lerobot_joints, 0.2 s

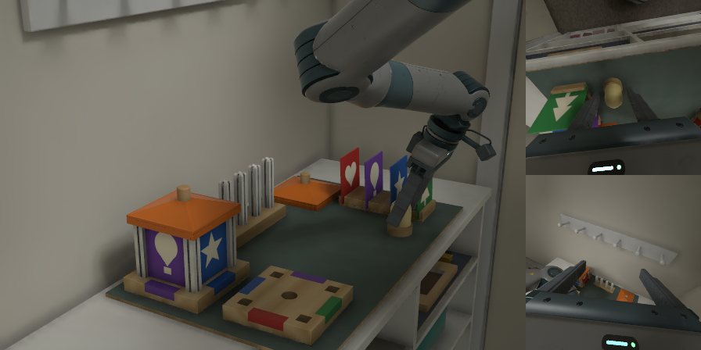R joints 68 25 -33 140 -122 100 43, 550 -38 623, 65 58 -50, 66 -75 0, 128. L joints 57 2 -103 86 37 -85 117, 539 -63 50, 35 14 -93, -38 93 0, 65. Torso joints 875. Camera -307 895 577, 76 -56 -34, -60 -80 -1
{"right_j1.pos": 67.7, "right_j2.pos": 24.9, "right_j3.pos": -32.8, "right_j4.pos": 139.8, "right_j5.pos": -122.1, "right_j6.pos": 100.3, "right_j7.pos": 43.5, "right_grip.pos": 100, "left_j1.pos": 57.4, "left_j2.pos": 2.0, "left_j3.pos": -103.1, "left_j4.pos": 85.7, "left_j5.pos": 37.0, "left_j6.pos": -85.4, "left_j7.pos": 117.4, "left_grip.pos": 51, "t1.pos": 874.6}

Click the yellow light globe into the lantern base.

{"right_j1.pos": 67.7, "right_j2.pos": 24.9, "right_j3.pos": -32.8, "right_j4.pos": 139.8, "right_j5.pos": -122.1, "right_j6.pos": 100.3, "right_j7.pos": 43.5, "right_grip.pos": 100, "left_j1.pos": 57.1, "left_j2.pos": 2.1, "left_j3.pos": -103.2, "left_j4.pos": 85.2, "left_j5.pos": 36.6, "left_j6.pos": -84.8, "left_j7.pos": 117.2, "left_grip.pos": 51, "t1.pos": 874.6}
